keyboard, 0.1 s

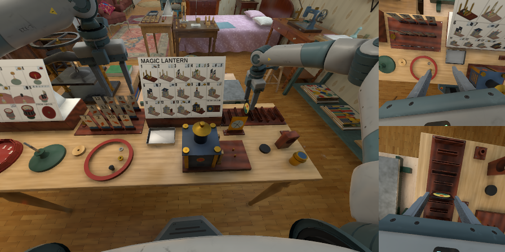R 341 509 609, 12 99 0, 3 0 -100, 81. L -258 308 432, 0 100 0, 97 0 25, 68. Base. Camera 620, 0 76 65, 100 0 0

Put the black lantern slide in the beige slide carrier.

R> a2 r23 s3 q2 x10
